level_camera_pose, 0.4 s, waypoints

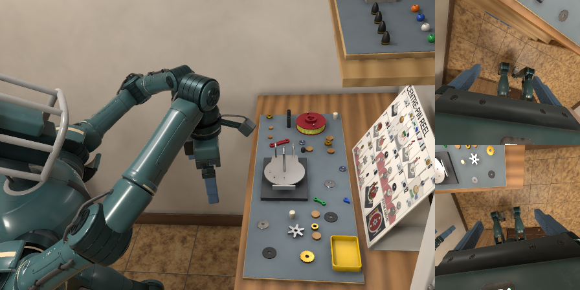R -79 621 705, 0 100 0, 4 0 -100, 110. L -162 783 1042, 1 99 -11, 8 -11 -99, 110. Base. Camera 976, -7 60 79, 99 11 0
R480655426500600500504500400110 L459696511501599489508489401110 B500500500

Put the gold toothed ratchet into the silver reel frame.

L459695510500600498506498400110
